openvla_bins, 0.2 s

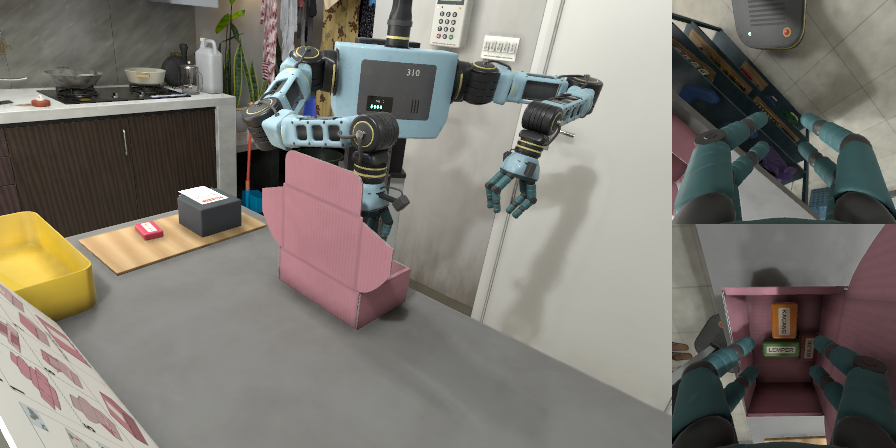R 49 40 879, -8 92 39, -70 23 -68, 60, tips 18 -38 131, 19 38 131, -19 38 131, -19 -38 131. L 407 -40 1091, -28 91 30, 96 24 16, 33, tips 18 25 131, 19 -25 131, -19 -25 131, -19 24 131. Base. Camera 1334, 8 -91 -40

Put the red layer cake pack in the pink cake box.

99 113 157 128 129 129 138 128 128 128 128 128 128 128 128 128 128 128 128 128 128 128 128 128 128 77 128 128 128 128 128 128 128 128 128 128 128 128 128 128 128
